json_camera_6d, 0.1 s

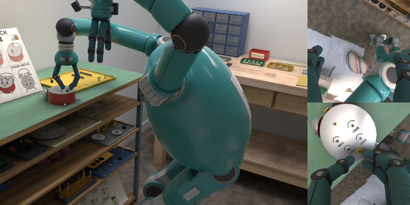R -352 -69 1464, -6 93 36, 96 -4 27, 14, tips 0 -16 146, 12 15 147, -12 14 147. L -143 -144 1005, -6 93 36, 11 -35 93, 126, tips 0 75 145, 12 -74 147, -12 -74 147. Base. Camera 559, 6 -93 -36
{"right": {"position": [-0.352, -0.069, 1.464], "rotation": [-0.265, -0.360, 0.895, 0.962, -0.037, 0.270], "gripper": 0.014, "thumb": [0.000, -0.016, 0.146], "index": [0.012, 0.015, 0.147], "middle": [-0.012, 0.014, 0.147]}, "left": {"position": [-0.143, -0.144, 1.005], "rotation": [-0.993, -0.092, 0.078, 0.105, -0.348, 0.932], "gripper": 0.126, "thumb": [0.000, 0.075, 0.145], "index": [0.012, -0.074, 0.147], "middle": [-0.012, -0.074, 0.147]}, "base": [0.000, 0.000, 0.000]}

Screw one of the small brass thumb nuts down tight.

{"right": {"position": [-0.351, -0.068, 1.463], "rotation": [-0.402, -0.349, 0.846, 0.913, -0.089, 0.397], "gripper": 0.014, "thumb": [0.000, -0.016, 0.146], "index": [0.012, 0.015, 0.147], "middle": [-0.012, 0.015, 0.147]}, "left": {"position": [-0.144, -0.144, 1.005], "rotation": [-0.993, -0.092, 0.078, 0.106, -0.348, 0.931], "gripper": 0.126, "thumb": [0.000, 0.075, 0.145], "index": [0.012, -0.074, 0.147], "middle": [-0.012, -0.074, 0.147]}, "base": [0.000, 0.000, 0.000]}
